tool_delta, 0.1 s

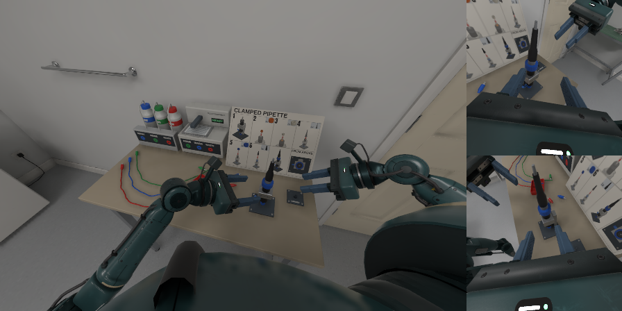R 222 380 293, -70 64 32, 41 -1 91, 42. L 47 385 274, 85 39 35, 37 1 -93, 70. Base. Camera 599, 0 68 74, 100 0 0

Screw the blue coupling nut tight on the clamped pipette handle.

R500500500 L502503495500500500500
